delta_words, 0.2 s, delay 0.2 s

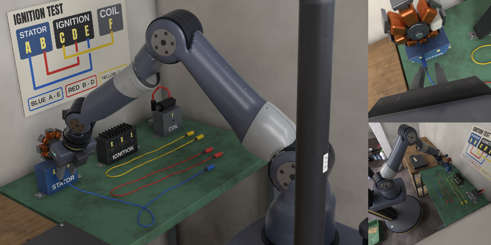R -351 704 1357, -36 86 36, 72 1 69, 28. Base. Camera 774, -2 39 92, 100 5 0

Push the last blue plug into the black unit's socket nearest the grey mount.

R right 73 up 6 away 16 cw 17 B500500500
